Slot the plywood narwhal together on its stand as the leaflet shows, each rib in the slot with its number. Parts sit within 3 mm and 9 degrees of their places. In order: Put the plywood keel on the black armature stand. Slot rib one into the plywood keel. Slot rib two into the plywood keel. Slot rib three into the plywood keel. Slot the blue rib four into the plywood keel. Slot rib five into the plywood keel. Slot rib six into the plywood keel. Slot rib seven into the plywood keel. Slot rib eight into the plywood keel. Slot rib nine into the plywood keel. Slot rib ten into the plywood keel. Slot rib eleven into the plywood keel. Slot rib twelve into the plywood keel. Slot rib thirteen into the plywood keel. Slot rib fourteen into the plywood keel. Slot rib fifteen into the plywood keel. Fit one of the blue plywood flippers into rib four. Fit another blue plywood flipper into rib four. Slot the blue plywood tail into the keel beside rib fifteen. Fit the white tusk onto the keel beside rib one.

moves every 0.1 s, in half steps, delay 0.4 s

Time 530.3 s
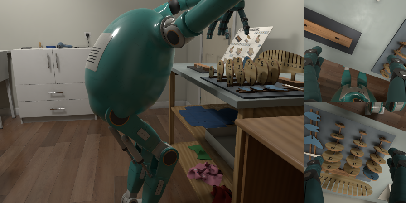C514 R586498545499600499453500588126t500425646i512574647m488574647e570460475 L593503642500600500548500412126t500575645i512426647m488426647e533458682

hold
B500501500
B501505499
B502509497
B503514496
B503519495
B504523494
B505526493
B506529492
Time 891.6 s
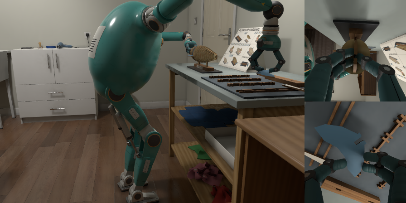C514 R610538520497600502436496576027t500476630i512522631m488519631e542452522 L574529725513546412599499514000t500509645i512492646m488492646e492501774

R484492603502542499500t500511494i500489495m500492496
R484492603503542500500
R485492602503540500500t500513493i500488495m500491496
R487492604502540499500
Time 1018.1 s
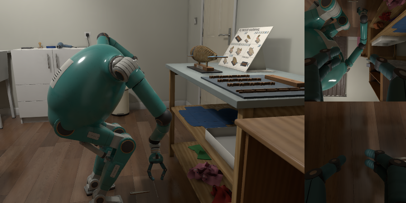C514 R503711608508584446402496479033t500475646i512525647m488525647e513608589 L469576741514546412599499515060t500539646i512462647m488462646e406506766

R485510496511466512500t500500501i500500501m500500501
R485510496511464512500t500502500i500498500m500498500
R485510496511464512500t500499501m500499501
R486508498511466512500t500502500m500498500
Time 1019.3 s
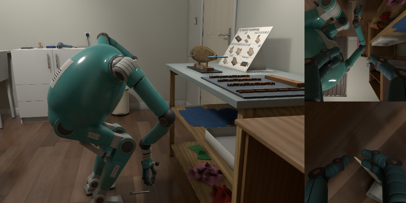C514 R494717607514596477447488416022t500480645i512520646m488520646e517605581 L469576741514546412599499515060t500539646i512462647m488462646e406506766

R486510498511466512500
R485510496511466512500
R486510495511466512500
R490506497509472509500
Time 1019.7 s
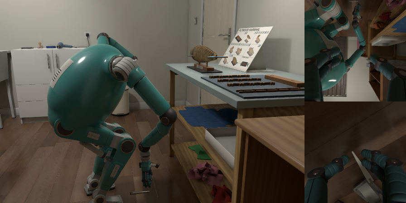C514 R490719606508599490475492404024t500479645i512520646m488520646e519603579 L469576741514546412599499515060t500539646i512462647m488462646e406506766

R494504499505480506500
hold
R498502501501498502500
hold
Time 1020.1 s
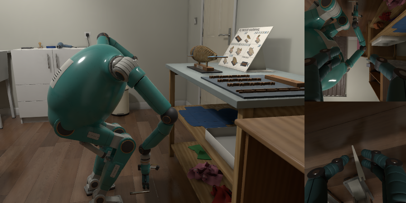C514 R487721606502600499499499400024t500479645i512520646m488520646e520602578 L469576741514546412599499515060t500539646i512462647m488462646e406506766

hold
R499508498500492500500
R497516500500486500500
R496520501500484500500
R497522500500486500500
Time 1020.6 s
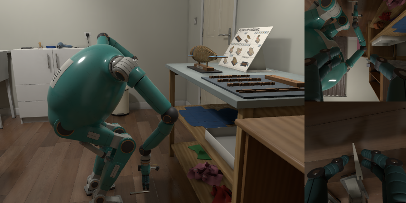C514 R487722606500600500504500400024t500479645i512520646m488520646e520602579 L469576741514546412599499515060t500539646i512462647m488462646e406506766

R497522500500492500500
R499520498
R500518500
R500514500
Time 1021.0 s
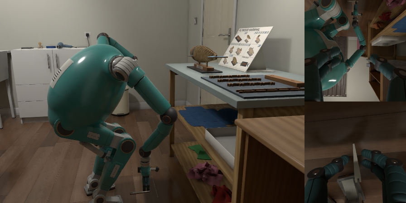C514 R486725606500600500513500401024t500479645i512520646m488520646e518604582 L469576741514546412599499515060t500539646i512462647m488462646e406506766

R497508500
hold
hold
hold
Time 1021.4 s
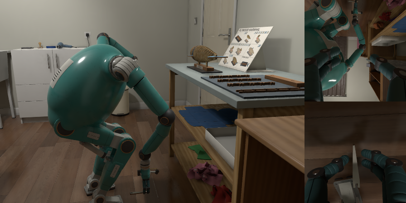C514 R486729605500600500515500401024t500479645i512520646m488520646e516606583 L469576741514546412599499515060t500539646i512462647m488462646e406506766

R501504502497494500500t500501500m500499500
R501506502492490499500t500505498i500497499m500497499
Rt500505500i500496500m500495500
hold
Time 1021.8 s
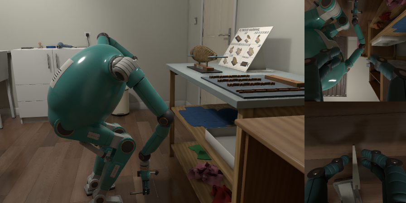C514 R485730605500600500515500401024t500479645i512520646m488520646e515606583 L469576741514546412599499515060t500539646i512462647m488462646e406506766

Rt500502501i500497501m500496501
Rt500504500i500496500m500496500
Rt500504500i500496500m500495500
Rt500504500i500495500m500495500
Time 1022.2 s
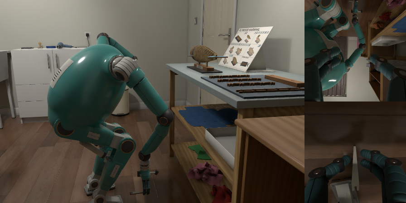C514 R486731606501600496520496402016t500483645i512517646m488516646e515607587 L469576741514546412599499515060t500539646i512462647m488462646e406506766

Rt500504500i500496500m500495500
Rt500504500i500496500m500495500
Rt500499500i500495500m500499500
Rt500502499i500498499m500497499
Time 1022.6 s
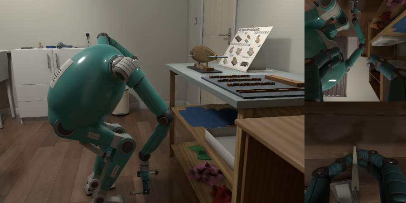C514 R486731606501600496520496402009t500487645i512513646m488512647e515607587 L469576741514546412599499515060t500539646i512462647m488462646e406506766

Rt500506497i500496498m500495497
Rt500512495i500495497m500492496
Ri500494497
Rm500492497
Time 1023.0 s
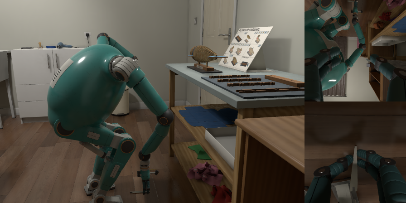C514 R486731606501600496520496402006t500487646i512510647m488510647e515607587 L469576741514546412599499515060t500539646i512462647m488462646e406506766

hold
hold
R500490500
R501480502
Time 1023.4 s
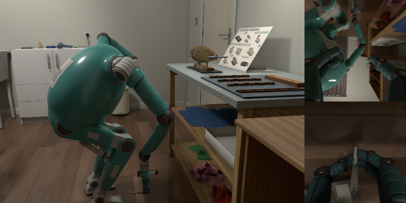C514 R486731606501600496520496402003t500489645i512510646m488510646e515607587 L469576741514546412599499515060t500539646i512462647m488462646e406506766

R503476500
R502476496
R511472485
R520470476
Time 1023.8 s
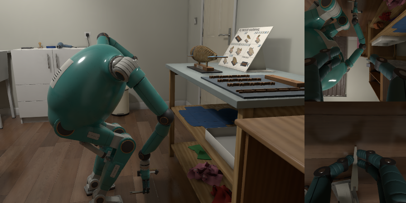C514 R486729605501600496520496402003t500489645i512510646m488510647e515606586 L469576741514546412599499515060t500539646i512462647m488462646e406506766

R525470470
R524472468
R520476473e518478460
R515482479e510486463
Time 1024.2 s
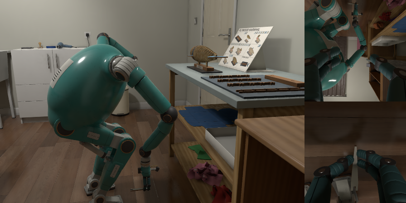C514 R488723603501600496520496402003t500489645i512510646m488510647e520603584 L469576741514546412599499515060t500539646i512462647m488462646e406506766

R508490487e504492482
hold
hold
hold
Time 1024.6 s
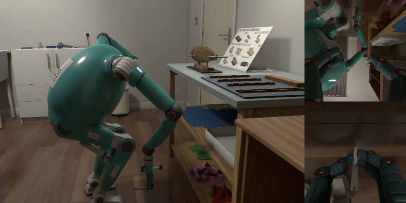C514 R492717597501600496520496402003t500489645i512510646m488510647e525596575 L469576741514546412599499515060t500539646i512462647m488462646e406506766

hold
R501494502 L500494500
R501486502e499482506 L500484500e496490501
R503476500e496470508 L499474498e491482501
R503466500502500499500e493460510 L497466500e490476503
R500458500e494454509 L500460500e490472503
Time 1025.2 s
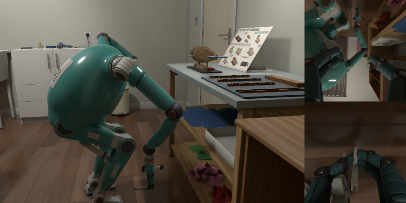C514 R493717596501600496520496402003t500489645i512510646m488510647e526595575 L469576741514546412599499515060t500539646i512462647m488462646e406506766

R501452502e498448507 L501450502e488466501
R500450500e499448506 L500450500e487464499
R500452500e498450507 L500454500e488466501
R500458500e496454508 L500458500e490470503
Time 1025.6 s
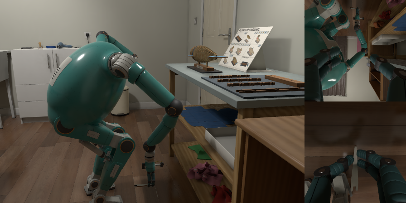C514 R493710597501600497520497402003t500489645i512510646m488510647e525587576 L468569741514546412599499515060t500539646i512462647m488462646e404500766

R500460500e495456506 L500460500e490472503
R500460500e495456506 L500460500e490472503
R501458502e496454508 L501458502e490470503
R500456500e498454507 L501456502e491468501
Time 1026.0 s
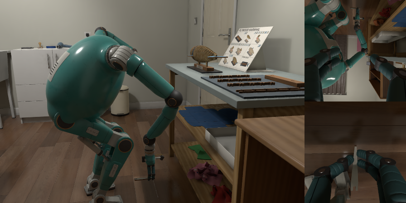C514 R494701597501600497520497402003t500489645i512510646m488510647e525578577 L468560741514546412599499515060t500539646i512462647m488462646e402495766

R500460500e496456505 L500460500499498498500e491472501
R500460500e496456505 L500460500e490470500
R500460500e498458507 L500460500e491472501
R500462500e498460507 L500462500e492474503
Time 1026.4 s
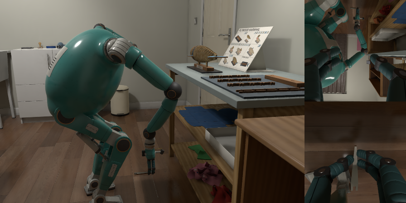C514 R494691597501600497520497402003t500489645i512510646m488510647e524566579 L469549741514546412599499515060t500539646i512462647m488462646e400487767

R500460500e498458507 L500460500e494474502
R502458499e498456507 L500458500e493470500
R500458500e498456507 L500458500e494472502
R501460502e496456508 L500460500e492474503
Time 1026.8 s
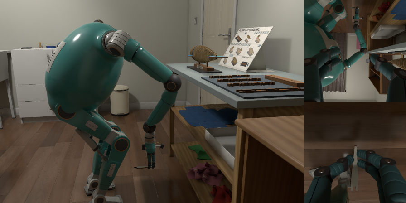C514 R494682597501600497520497402003t500489645i512510646m488510647e523556580 L469540741515546412599498516060t500539646i512462647m488462646e398481767

R501458502e496454508 L501458502502500499500e491474501
R500458500e496454508 L501458502e491474501
R499460498e494456509 L500460500e492478503
R500460500e493454510 L500460500e491480504
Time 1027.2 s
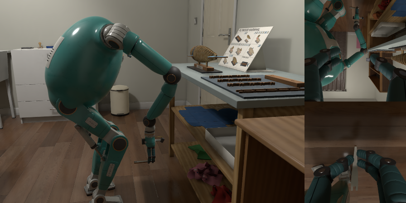C514 R494673597501600497519497402003t500489645i512510646m488510647e523547581 L469531741515546412599498516060t500539646i512462647m488462646e396475768

R497460500e489454513 L500460500e491482504
R496466498e485458516 L500466500e491488504
R496476498e482466516 L500476500500500503500e492498506
R494486499e486480515 L500488500e495504504
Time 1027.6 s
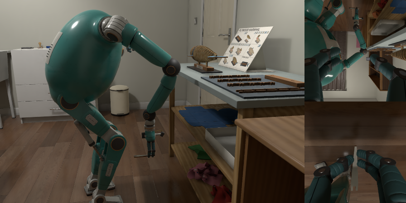C514 R494664597501600497519497402003t500489645i512510646m488510647e522536583 L469522741515546412599498515060t500539646i512462647m488462646e394469768

R493496498498500501500e494492512 L500498500e497506502
hold
L500498500
hold
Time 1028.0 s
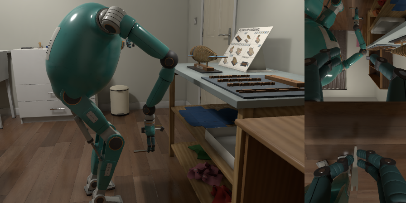C514 R493657597501600497520497402003t500489645i512510646m488510647e518529586 L469516741514546412599499515060t500539646i512462647m488462646e393469769

hold
R503484508500510500500e509490489
R505470516500522500500e514482475
R508460524500530500500e516478468
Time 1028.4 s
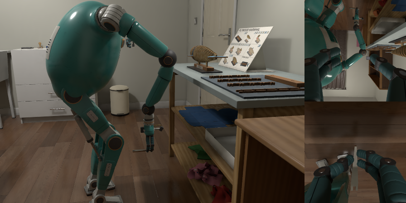C514 R493657596501600496520496402003t500489645i512510646m488510647e518529587 L469516741514546412599499515060t500539646i512462647m488462646e393469769

R506454528500536500500
R507452530500538500500
R507452530500538500500
R506452528500538500500
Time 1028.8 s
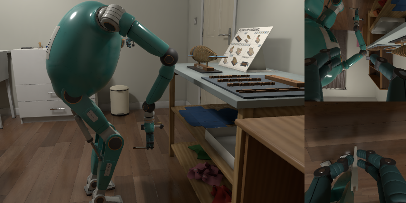C514 R493652599500600496506496400003t500489645i512510646m488510647e520526583 L469516741514546412599499515060t500539646i512462647m488462646e393469769

R504452529500538500500
R505452531500538500500
R507450530500538500500
R506452528501538502500
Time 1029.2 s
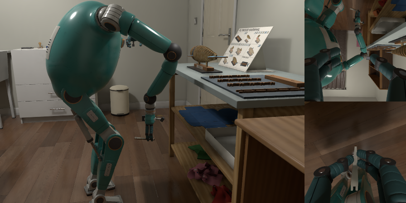C514 R494642606499600496477496403003t500489645i512510646m488510647e524520580 L469516741514546412599499515060t500539646i512462647m488462646e393469769

R506452528500540500500
R504452526500538500500
R503450525500538500500
R503450525500538500500
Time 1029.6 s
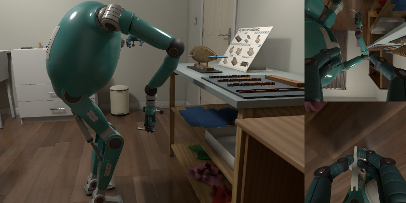C514 R495631612498600496450496413003t500489645i512510646m488510647e527515578 L469516741514546412599499515060t500539646i512462647m488462646e393469769

R504450526500538500500
R503450525500538500500
R502450523500538500500
R502450523501538502500
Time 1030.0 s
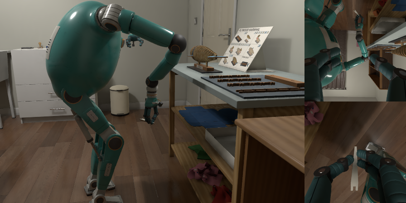C514 R496622617497600497430496429003t500489645i512510646m488510647e528511576 L469516741514546412599499515060t500539646i512462647m488462646e393469769

R504448522501538502500i500494498m500491496
R502448523500538500500
R501448522500538500500
R501448522500538500500
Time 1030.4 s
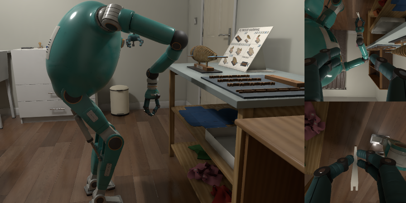C514 R497609623496600498411496455003t500489645i512510646m488510647e530506573 L469516741514546412599499515060t500539646i512462647m488462646e393469769

R500448520500540500500
R500446520500538500500
R501446519500538500500
R501448519500538500500
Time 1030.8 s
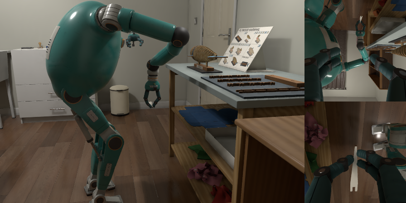C514 R497598628496600499402496483003t500489645i512510646m488509646e531502572 L469516741514546412599499515060t500539646i512462647m488462646e393469769

R499448518498538501500
R499446518500538500500
R500446520500538500500
R500446520501538502500
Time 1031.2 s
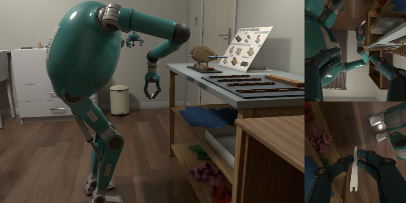C514 R497588631497600500400497508003t500489645i512510646m488509646e532499571 L469516741514546412599499515060t500539646i512462647m488462646e393469769

R500446520501538502500
R500446517500540500500
R500446520500540500500e506472515
R500448520498538501500
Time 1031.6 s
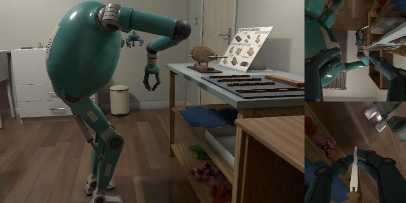C514 R497576636497600501407496536003t500489645i512510646m488509646e533495572 L469516741514546412599499515060t500539646i512462647m488462646e393469769

R500448520498538501500
R501448522500538500500
R502450523501538502500
R503452525501538502500
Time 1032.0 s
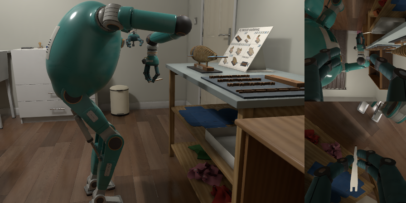C514 R497564640497600503422496562003t500489645i512510646m488509646e534490574 L469516741514546412599499515060t500539646i512462647m488462646e393469769

R505452524500538500500
R506454525500538500500
R508456529500538500500
R510458530500538500500
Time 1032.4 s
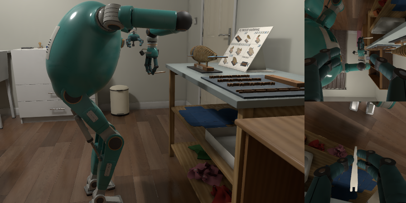C514 R498553645497600503443496582003t500489645i512510646m488509646e535485577 L469516741514546412599499515060t500539646i512462647m488462646e393469769

R510460530500538500500
R508462529500538500500
R510464530500538500500e498472524
R512466531502538499500
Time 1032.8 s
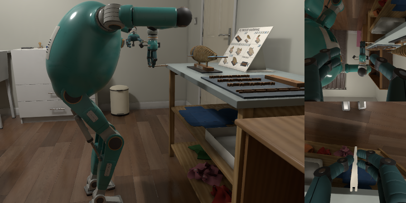C514 R499543651499600504468496595003t500489645i512510646m488509646e535480582 L469516741514546412599499515060t500539646i512462647m488462646e393469769

R514466532502538499500
R514468532500538500500
R515468534500538500500
R516468535502538499500
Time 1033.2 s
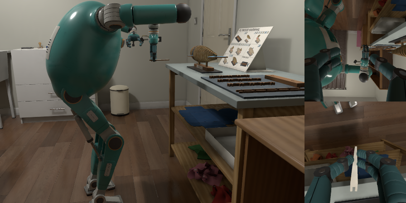C514 R502534658501600504501496600003t500489645i512510646m488509646e535473588 L469516741514546412599499515060t500539646i512462647m488462646e392469769

R515470538502540499500
R518470539500540500500
R518470539500538500500
R517470537502536499500
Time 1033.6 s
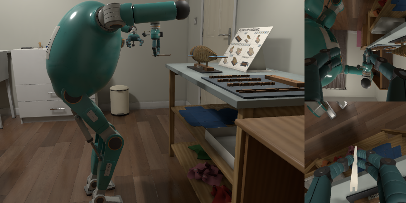C514 R505528664502600504526496597003t500489645i512510646m488509646e534471593 L469516741514546412599499515060t500539646i512462647m488462646e393469769

R517472537502538499500
R517472537502538499500
R517472537502538499500
R518470539502538499500e485474533
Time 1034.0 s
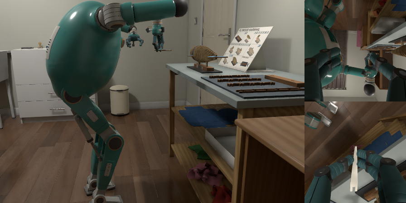C514 R509521674504600503556495583003t500489645i512510646m488509646e532466601 L469516741514546412599499515060t500539646i512462647m488462646e393469769

R518470539500538500500
R517470537500538500500
R517472537502538499500
R517472537502538499500
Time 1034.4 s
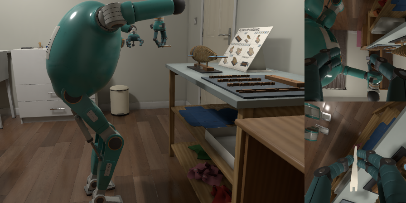C514 R513514682505600503577494563003t500489645i512510646m488509646e529462608 L469516741514546412599499515060t500539646i512462647m488462646e393469769

R516472535499538498500
R512478531499530498500
R508484521502520499500
R507492510502510499500
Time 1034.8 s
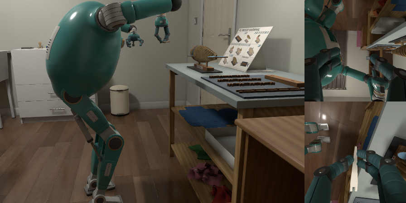C514 R517508690506600501592494539003t500489645i512510646m488509646e525458616 L469516741514546412599499515060t500539646i512462647m488462646e393469769

hold
R500500500
R500500500500500500500
R500500500
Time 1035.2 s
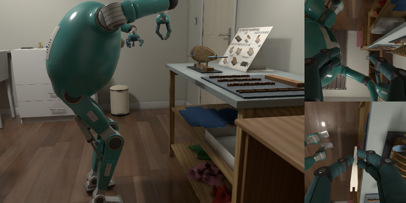C514 R519504695507600500597493523003t500489645i512510646m488509646e522456620 L469516741514546412599499515060t500539646i512462647m488462646e393469769

B505503500
B515508500
B526514500
B535520500
B543525500
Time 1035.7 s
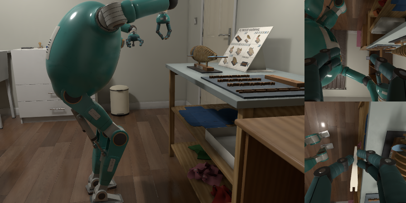C514 R519504695507600500597493523003t500489645i512510646m488509646e522456621 L469516741514546412599499515060t500539646i512462647m488462646e393469769

B549528500
B554531501
B556532501
B557532500
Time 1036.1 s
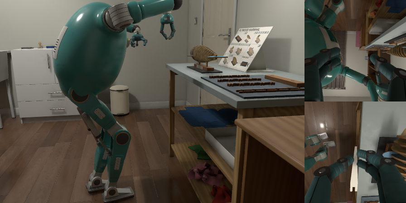C514 R528504706507600500597493523003t500489645i512510646m488509646e529456630 L477516752514546412599499515060t500539646i512462647m488462646e400469778

L500500500 B555531500
B551529500
B545525500
B538522500
